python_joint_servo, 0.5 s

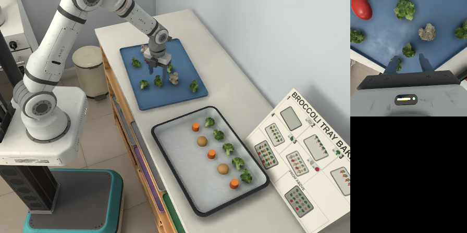R joints -38 33 107 1 39 -27, 468 319 73, 0 1 -100, 90 -44 -1, 57. Torso joints 534. Base. Camera 514 -705 1030, 3 63 -78, 100 0 4
arm.servo_j([-0.660, 0.584, 1.866, 0.012, 0.688, -0.465])
arm.gripper.move(0.057)
torso.move(0.534)
base.move(0.000, 0.000, 0.000)

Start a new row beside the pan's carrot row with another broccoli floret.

arm.servo_j([-0.657, 0.643, 1.866, 0.006, 0.635, -0.473])
